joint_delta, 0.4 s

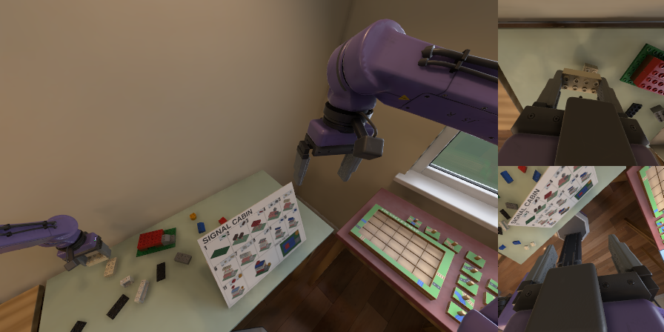R joints 152 50 65 110 -1 -127 101, 376 -195 519, 0 0 -100, 0 -100 0, 94. L joints 122 49 -3 78 -23 -44 13, 458 552 78, 1 0 -100, 33 -94 0, 62. Torso joints 825. Base. Camera 134 -9 770, 75 -8 -65, -11 -99 0

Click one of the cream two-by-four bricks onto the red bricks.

R500499500498500500499500 L464372584523500490566490 B500500500
